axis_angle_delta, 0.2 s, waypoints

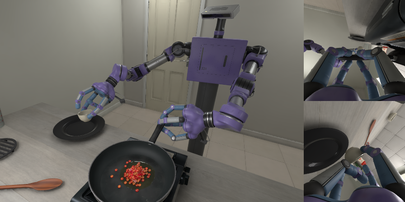R 686 -607 1057, 72 -32 -62, 49 -40 77, 1, tips 0 34 122, 41 -1 187, 0 55 179, -40 -1 187. L 693 -218 1077, -21 -89 -39, 60 20 -78, 28, tips 0 24 178, 24 1 177, -1 -24 177, -25 0 177. Camera 1289 -127 1449, -88 -22 -41, -26 96 5

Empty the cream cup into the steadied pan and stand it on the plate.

right position: -2.9 -4.9 -3.7; rotation: -0.84 0.07 -0.54 6.4; thumb: 0.0 0.0 0.0; index: -0.9 0.0 -0.2; middle: 0.0 0.0 0.0; ring: 0.9 0.0 -0.2
left position: 0.0 0.0 0.0; rotation: 0.61 -0.61 -0.51 0.3; gripper: 1.3; thumb: 0.0 -1.0 -0.5; index: -0.5 -0.3 -0.2; middle: 0.7 0.6 -0.3; ring: 0.7 0.8 -0.3
